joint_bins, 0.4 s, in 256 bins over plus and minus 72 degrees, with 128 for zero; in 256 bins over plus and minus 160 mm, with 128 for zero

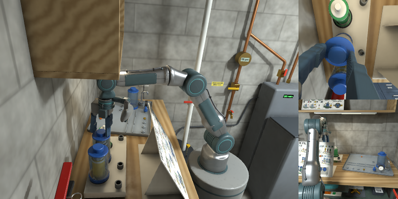R joints -40 28 65 0 87 -62, 496 387 192, 1 0 -100, -98 -20 -1, 53. Torso joints 32. Base. Camera 51 1014 720, 34 -84 -42, -91 -40 7

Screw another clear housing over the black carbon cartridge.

132 128 129 128 127 38 149 128 128 128 128
